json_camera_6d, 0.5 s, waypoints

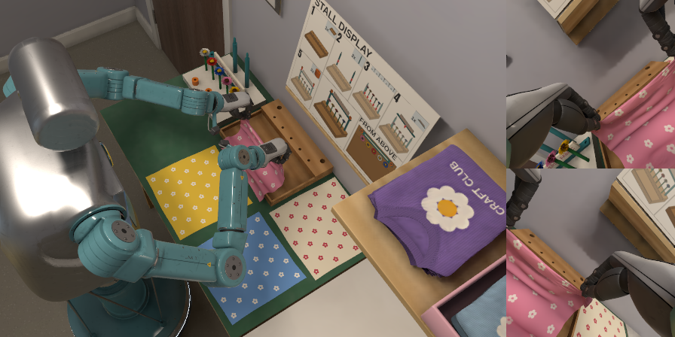R 77 -27 1476, 24 35 90, 82 -58 1, 0, tips 14 43 125, 22 48 125, 6 51 125. L -23 -165 1558, 23 35 91, -82 58 -1, 0, tips 14 -40 125, 22 -50 126, 5 -50 125. Base. Camera 1399, 2 -51 -86
{"right": {"position": [0.077, -0.027, 1.476], "rotation": [-0.527, -0.736, 0.426, 0.816, -0.578, 0.011], "gripper": 0.000, "thumb": [0.014, 0.043, 0.125], "index": [0.022, 0.048, 0.125], "middle": [0.006, 0.051, 0.125]}, "left": {"position": [-0.023, -0.165, 1.558], "rotation": [0.528, 0.736, -0.424, -0.816, 0.578, -0.013], "gripper": 0.000, "thumb": [0.014, -0.040, 0.125], "index": [0.022, -0.050, 0.126], "middle": [0.005, -0.050, 0.125]}, "base": [0.000, 0.000, 0.000]}

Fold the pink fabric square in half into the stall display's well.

{"right": {"position": [0.103, -0.023, 1.516], "rotation": [-0.527, -0.736, 0.425, 0.815, -0.579, 0.008], "gripper": 0.000, "thumb": [0.020, 0.080, 0.105], "index": [0.018, 0.025, 0.113], "middle": [0.005, 0.038, 0.118]}, "left": {"position": [0.003, -0.162, 1.598], "rotation": [0.528, 0.735, -0.425, -0.815, 0.579, -0.010], "gripper": 0.000, "thumb": [0.020, -0.077, 0.105], "index": [0.018, -0.024, 0.112], "middle": [0.005, -0.037, 0.118]}, "base": [0.000, 0.000, 0.000]}
